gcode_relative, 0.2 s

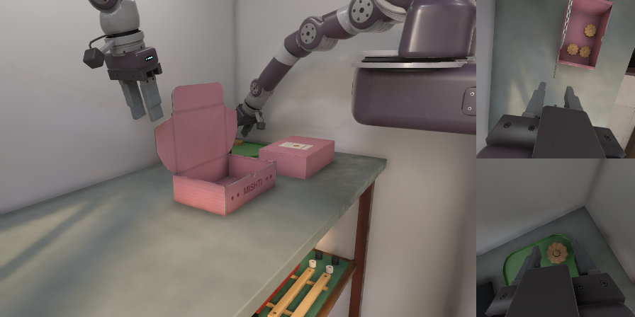R 710 -376 44, 58 -16 -80, -27 -96 0, 63. L 523 210 216, 0 -26 -97, -100 -2 0, 39. Base. Camera -18 678 318, 54 -79 -28, -83 -56 -1

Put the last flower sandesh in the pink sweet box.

T1 G91 G1 X0.5 Y-0.3 Z-13.3 A0.1 B0.7 C0.0 S62.6
